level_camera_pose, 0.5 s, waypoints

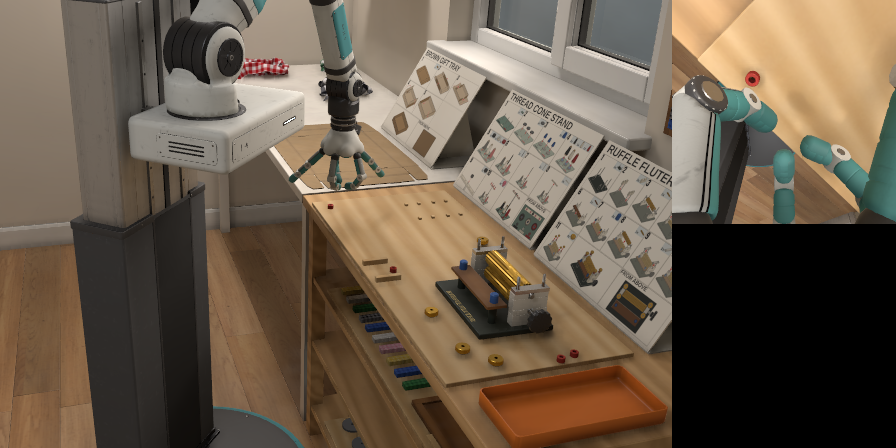R 30 711 1857, 0 100 0, 25 0 -97, 28, tips 0 -22 133, 112 -36 129, 13 18 132, -13 17 132, -113 -36 129. Base. Camera 792, 1 40 92, 100 -3 0
R508678714500600500525500403028t500500500i500500500m500500500r500500500l500500500 B500500500

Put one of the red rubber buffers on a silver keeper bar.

R501686723500600500525500403039t500494500m504505500r496505500
